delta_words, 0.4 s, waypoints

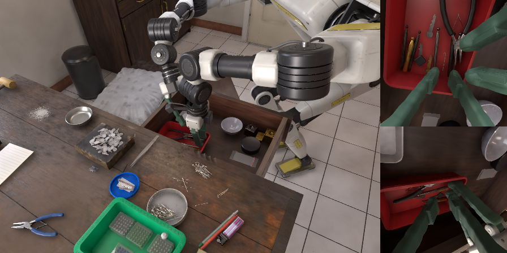R -45 675 679, 28 78 -55, 93 -37 -6, 19. L 0 722 633, 4 99 9, 37 -10 93, 18. Camera 762, -4 72 69, 100 5 0

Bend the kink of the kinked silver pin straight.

R left 2 down 24 near 20 tipnear 1 cw 6 tipright 4 L right 0
